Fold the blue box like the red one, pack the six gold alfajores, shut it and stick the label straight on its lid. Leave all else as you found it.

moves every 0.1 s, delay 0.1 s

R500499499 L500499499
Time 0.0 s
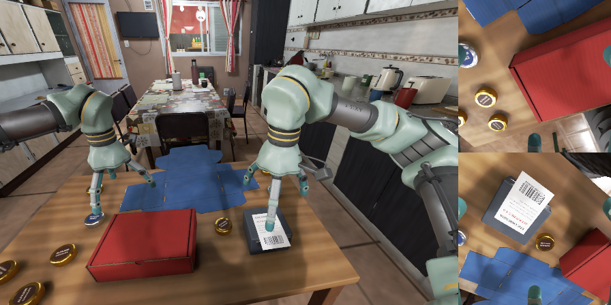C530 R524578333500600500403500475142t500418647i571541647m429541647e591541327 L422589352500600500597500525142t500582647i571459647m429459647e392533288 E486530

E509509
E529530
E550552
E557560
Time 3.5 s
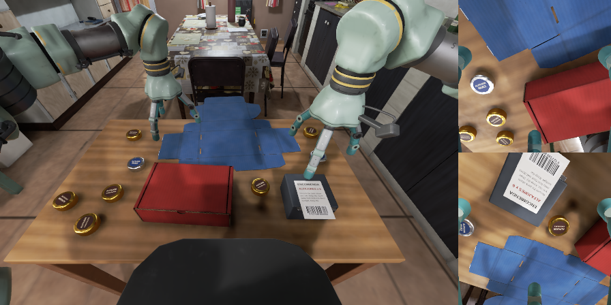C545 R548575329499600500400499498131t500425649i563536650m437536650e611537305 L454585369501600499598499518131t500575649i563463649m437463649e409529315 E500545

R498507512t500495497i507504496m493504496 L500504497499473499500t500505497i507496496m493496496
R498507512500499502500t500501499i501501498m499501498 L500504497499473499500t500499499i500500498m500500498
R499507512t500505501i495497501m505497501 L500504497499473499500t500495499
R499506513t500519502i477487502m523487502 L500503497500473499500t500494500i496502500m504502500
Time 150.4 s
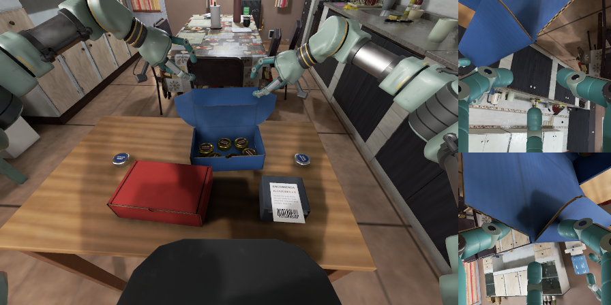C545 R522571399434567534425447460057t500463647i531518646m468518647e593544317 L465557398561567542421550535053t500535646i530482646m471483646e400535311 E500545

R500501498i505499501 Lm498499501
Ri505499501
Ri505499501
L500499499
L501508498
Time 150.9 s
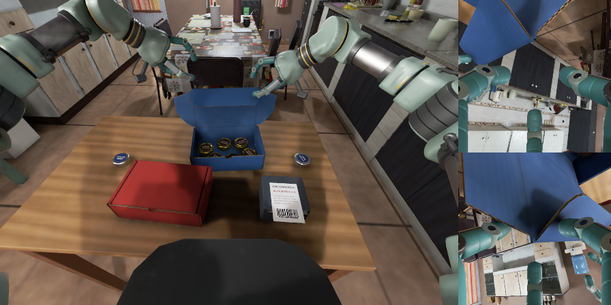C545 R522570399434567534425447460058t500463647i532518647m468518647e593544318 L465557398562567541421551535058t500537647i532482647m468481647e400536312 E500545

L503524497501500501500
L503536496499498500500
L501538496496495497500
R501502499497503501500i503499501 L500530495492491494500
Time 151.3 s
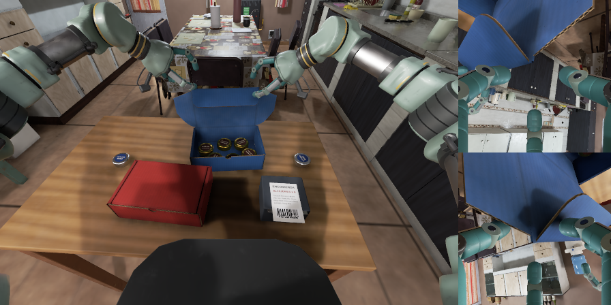C545 R522570399434567534425447460058t500463647i533518647m468518647e593544318 L466565398561567542421551534058t500537647i532482647m468481647e399540312 E500545

R502504499492508504500 L498519494489487492500
R504505499488513506500 L497510493487485492500
R505505499486515508500i501499500 L496508492486484492500
R505505498486517506500e502498498 L496506493486484494500
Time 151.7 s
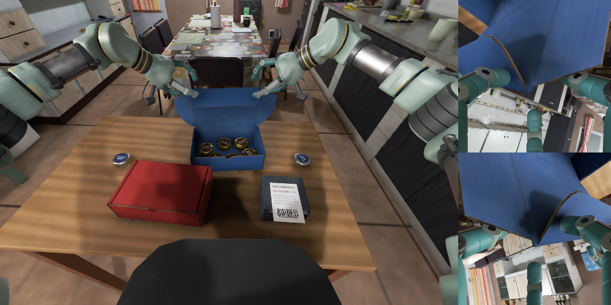C545 R523572399434567533425440473060t500463647i536518648m468518647e594544318 L465572396561567542423562515057t500537647i530480646m468481647e396545310 E500545

R505504497486518503500i498499499 L497505493486482497500i502502500
R503503496487519500500t500499500i496499499 L499503494487482501500
R502501495487519497500i495499499 L500502494487481503500i500503500
R501501495486519496500t500499499i494499499 L501501495486482503500
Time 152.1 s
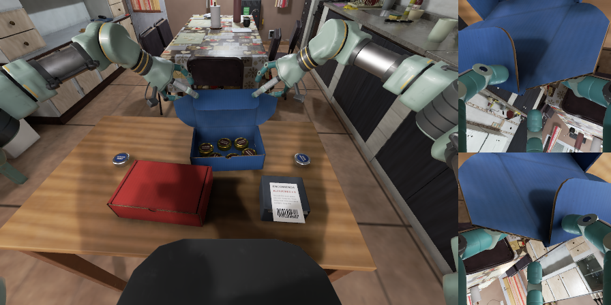C545 R524573399439571535424435499060t500464647i537518647m468518647e595542317 L464573394555572543425565489059t500536647i534481647m468481647e394543309 E500545

R500500495485518496500i493499499 L501501495485482502500
R499500495484518497500i493499499 L502501495484482501500i496501500
R499501494483518498500t500499500i492500499 L503501495483483501500
R497501494483517499500 L504501495483484500500t500501499i496500500
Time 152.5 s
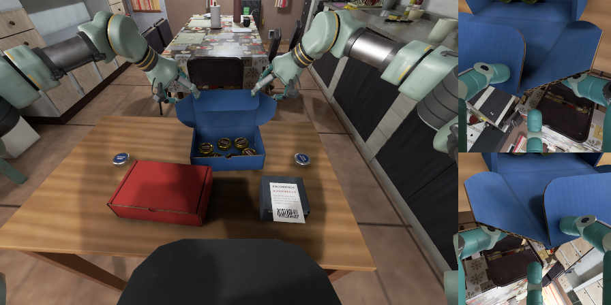C545 R525574397450580533424441527059t500463646i534517646m468518647e592536317 L464574393545580540429559462058t500536647i534483646m468481647e398538311 E500545

R496502494482516500500i493501500 L506502495482485499500
R493502494481514502500 L509503495482486497500i497499501
R490503494481514503500 L511503495481487495500i497498501
R490503495484511503500i496503500 L510502495485489495500
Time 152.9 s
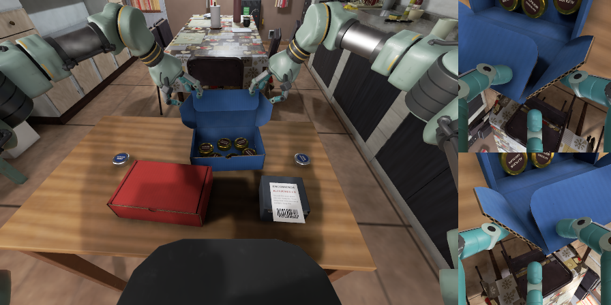C545 R524575395455586524432450553055t500464646i530516646m468518647e585533319 L465575391541586529439550439057t500536646i532484646m468481647e404534313 E500545

R492502496490507502500t500498501i498504501 Lt500502501i498496501
Ri499505501 L504500497496497499500i498496500
Ri500506501 Li499496500
Ri501506501
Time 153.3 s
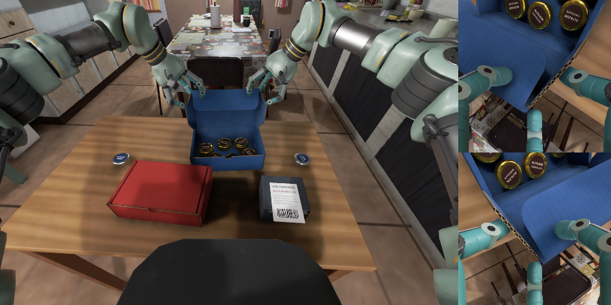C545 R522575394455587517437455564055t500463647i528516646m468518647e580532321 L467576390542588523446545429057t500537646i530482647m468481647e408534315 E500545

Li500497500
Ri501505501
Rt500499500i501504501 Li501498500
Ri501504501 L502499499
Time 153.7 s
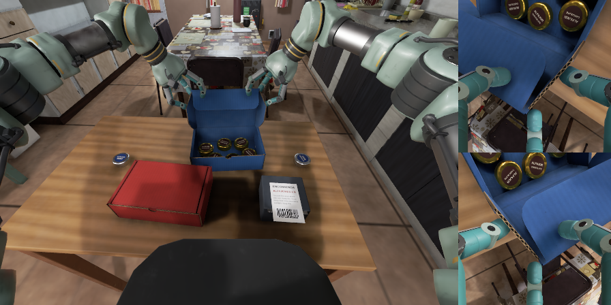C545 R522575394455587517437455564057t500463647i530519646m468518647e580532321 L467576390542588523446545429058t500537646i531481646m468481647e408534315 E500545

Ri501503501
hold
Rt500500501
R498501498501499500500 L502500498501501499500t500500501
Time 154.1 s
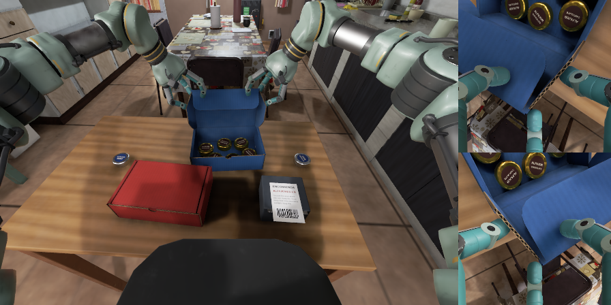C545 R522575394455587517437455564059t500463647i532520647m468518647e580532321 L467576390542588523446545429058t500537647i532481646m468481647e408534315 E500545

R496503495502494504500i500501500 L503502495503506496500i500499501
R495504491504488508500 L505504492505512492500
R494506489506484511500 L506505489506516490500
R494507488507482512500t500500499i499499500 L507506489507517489500
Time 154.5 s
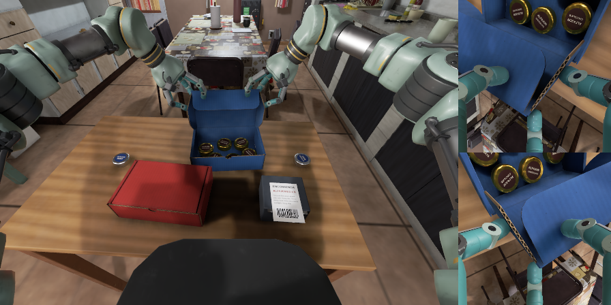C545 R521576393449584515435450557059t500463647i533521647m468518647e582534321 L468576389549584522443550435059t500537647i533480647m468481647e406536315 E500545

R494507488507482512500 L508507489508518489500i499501500
R494507487507481512500i499498500 L508507489508518489500i498502500
R494507486508482509500 L508507486509518491500t500500499
R495507483509482506500i499497500 L507507483510518495500i498503500
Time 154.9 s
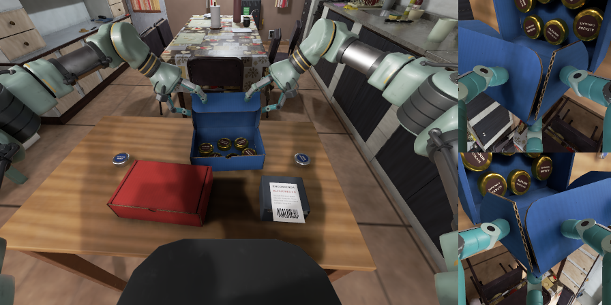C545 R519578389435576509432437539059t500463646i532521647m468518647e587541320 L471578385563576517438563452059t500537647i532480647m468481647e401543313 E500545

R496509479511483501500 L507509479511517501500
R497510475513483497500 L507510476513517505500t500499500
R497514473515485493500 L506514473514515508500i500502499
R497518472515487492500 L506517473514513509500
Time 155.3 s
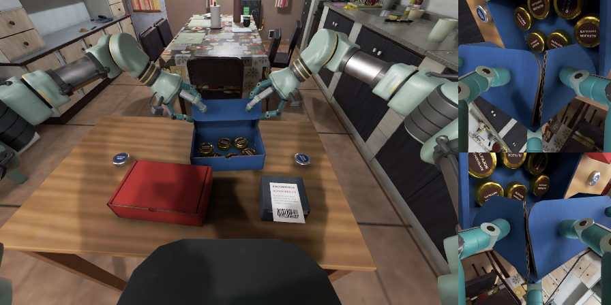C545 R518581381433574505427434517058t500463646i531519647m468518647e592545318 L473581378565575514430566474058t500537646i531481647m468481647e397547311 E500545

R498522474515490493500t500501501i500498499 L505522474514510509500i501502499
R498525476515493494500 L504525477514507508500i501502500
R499528479516496495500 L503528479515503506500e484508489
R499527483516499497500 L503527483515501505500t500498500e486509490
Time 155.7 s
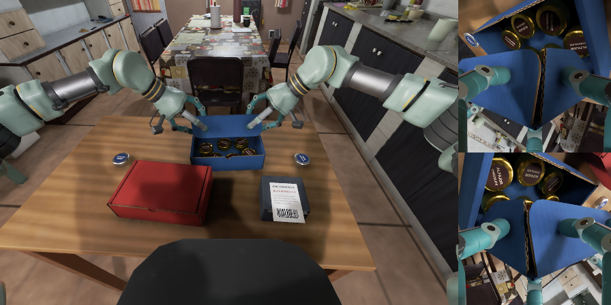C545 R518589373439579512421439496059t500462647i533518646m468518647e600547314 L474590370558579520421561493058t500538646i532482646m468481647e391549308 E500545

R499519489512500499500 L502519488511500502500i499501500
R499510494 L502509494506500501500
Rt500502500 Li498500500
hold
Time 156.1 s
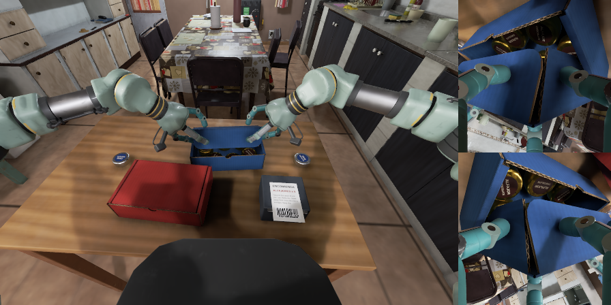C545 R518595370441578522420442488059t500462647i534518646m468518647e606550311 L474596367556578530419558501058t500537647i533483647m468481647e387551305 E500545

R499499500i497500500 Lt500498500
Rt500502499
R499499500500501500500i497500500 L501499499500499501500i498499500
R497503498501505494500i496500500 L503503498500496506500i497499500
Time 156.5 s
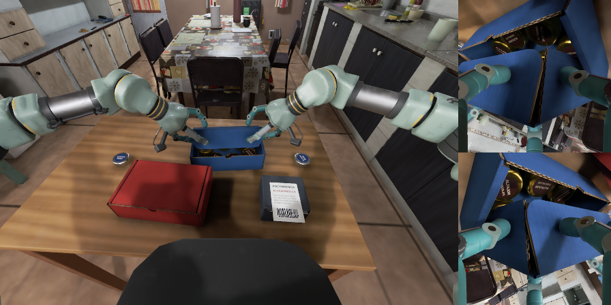C545 R518596370441578522419442488058t500463647i533518646m468518647e606550311 L474596367556578530419558501058t500537647i533483647m468481647e387551305 E500545

R496507495503509487500 L505507495501492513500t500498500
R495512492504511483500 L506512492501489517500
R495514490503512481500t500499500i498501501m499501500 L505513491501488519500t500499500i500499500m499499500
R497513491500510481500 L504513491498490519500t500499500i500498500
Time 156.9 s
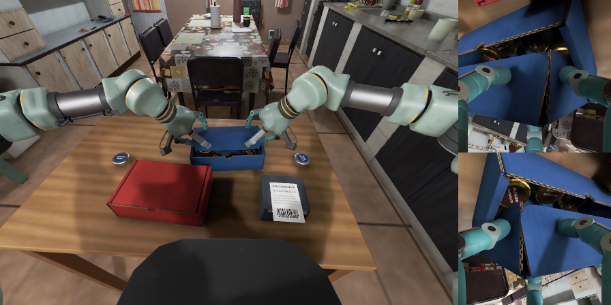C545 R517599368455584529411454495058t500463646i532517646m468519647e604546312 L475599365541584535411546493058t500538647i531482647m468481647e390547307 E500545

R497510493496507480500t500498500i501503501m497501500 L503511493494493519500t500502499i503497500m497499500
R498506495491504481500t500499500i502504500m497501500 L502507495489496519500i503497500m497499500
R498504497487502481500i501504499 L502505496485498518500t500501499i503497500m497499500
R499502497483499483500t500500499i500503499m499500500 L501503496481501516500
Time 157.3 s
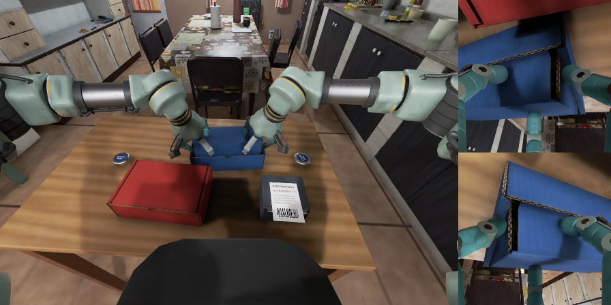C545 R517603366477593528403475503066t500459647i535520648m464521647e594539317 L475603363519593530404524484066t500540646i535480647m464479646e400540313 E500545

R501502497481498484500i499502499 L500502496479502513500m500501500
R501502498480497486500 L499502497478503511500i500501500
R500501498480498487500i500499500 L500502498478502510500
R499502498481499489500t500500501m501498500 L500503498480501510500m502502500
